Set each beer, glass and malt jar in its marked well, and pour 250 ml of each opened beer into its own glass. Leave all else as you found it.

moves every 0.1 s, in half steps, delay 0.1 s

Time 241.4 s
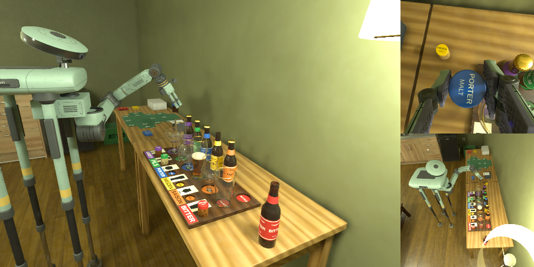C519 R458574613545584530554501416040e354570612

R462502389498496502500e467448480
R474502384498496502500
R486512381
R498524386498496500500
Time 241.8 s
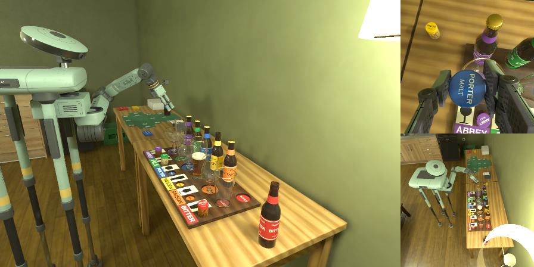C519 R450575587544584531557501418040e351561608

R506538392498496500500
R511548397498496502500e562478498
R517558403e574484499
R522564409498498500500e577478491
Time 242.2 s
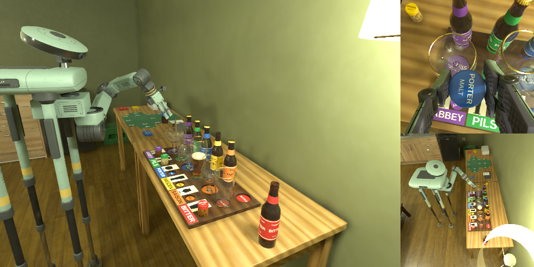C519 R452585566543585532559500419040e363555607

R522566415500496500500e579478489
R522568417500496500500e601502493
R524568419e607506487
R523568423498498500500e602500477
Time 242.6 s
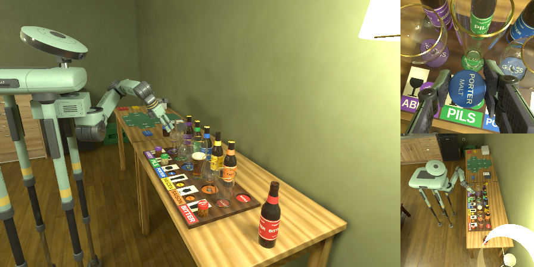C519 R456597551542585533561501421040e382553605

R524568421498496500500e606500469
R523566423e605502461
R523564425500498500500e609520460
R521564427500498500500e611538456
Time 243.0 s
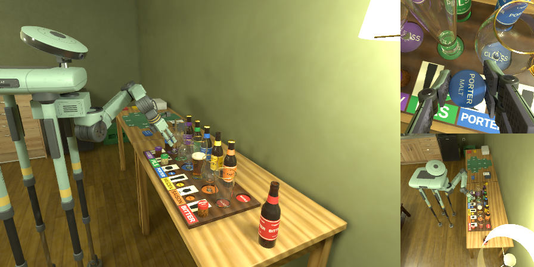C519 R461611535541585534563500422040e404554597

R519564429498496500500e602538453
R518562439
R511558459
R505548480
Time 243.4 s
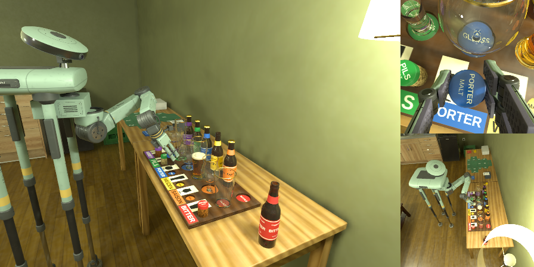C519 R465626521540585535565500424040e422560587

R500530494
hold
hold
hold
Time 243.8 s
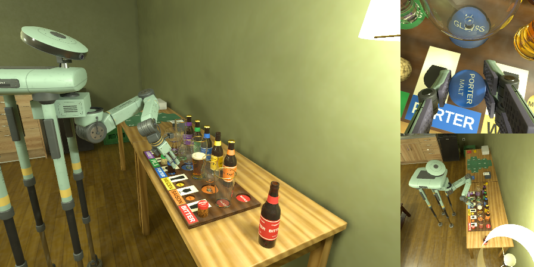C519 R465630520540585534565500424040e424561587

R502502500
R504504498
R502508498
R502508500
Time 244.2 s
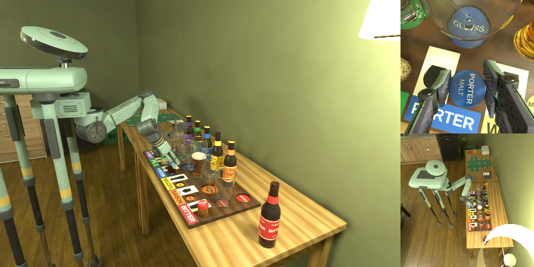C519 R466630520540585534565500424040e424562586

R500510500
R500510500
R500510500
R500510500
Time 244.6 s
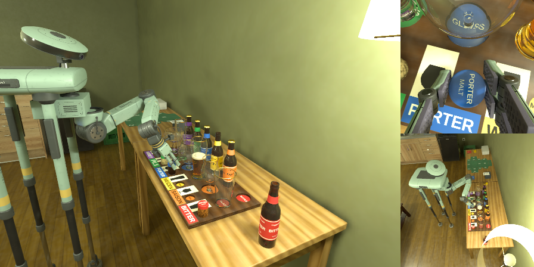C519 R466633520540585534565500424040e425563586

R500508498
hold
hold
hold
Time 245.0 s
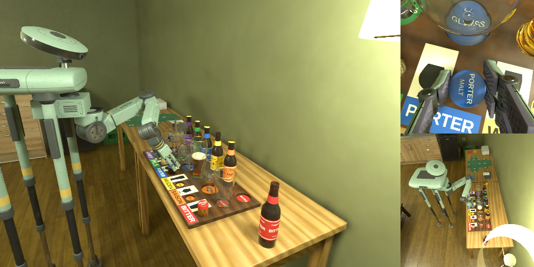C519 R466634520540585534565500424040e425563586

R500502500500500500521
hold
hold
hold
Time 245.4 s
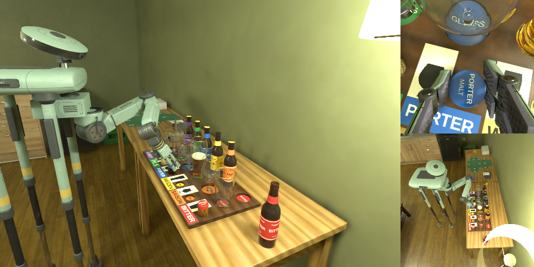C519 R466634520540585534565500424040e425563586

hold
hold
hold
hold
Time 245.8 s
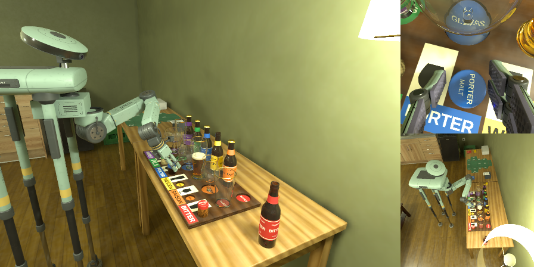C519 R466634520540585534565500424061e425563586

hold
hold
R498478500
R496454502
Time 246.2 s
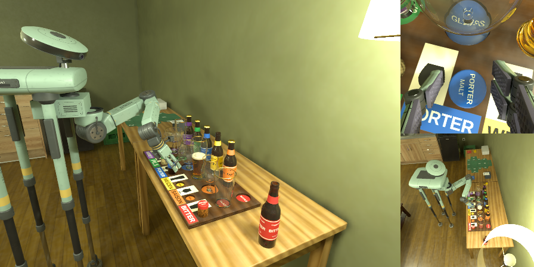C519 R466634520540585534565500424061e425563586

R487434513500498500500
R478430529
R468432552498496502500
R461438573498494502503
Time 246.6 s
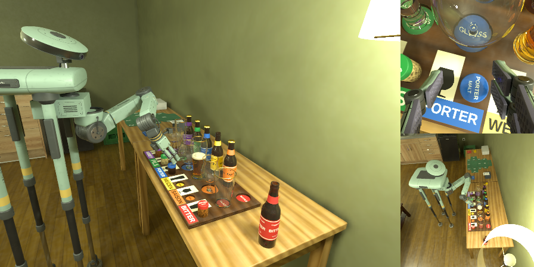C519 R463620524540585534565500424061e415557592

R456440589498494502500
R456444589498494502503e390514560
R458446589498494504500e394524551
R460448591500494504500e385512540
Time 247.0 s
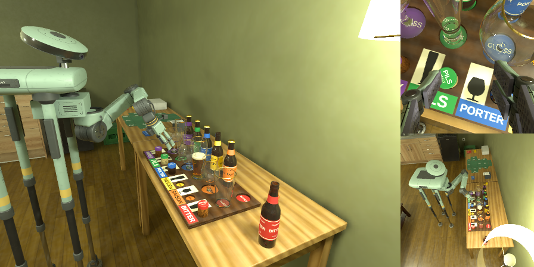C519 R453607543537586534569499427065e392559605

R461450596500494504500e376506531
R463456596500494504500e367490517
R465462602498494504500e373504509
R471472602498494502500e382508502
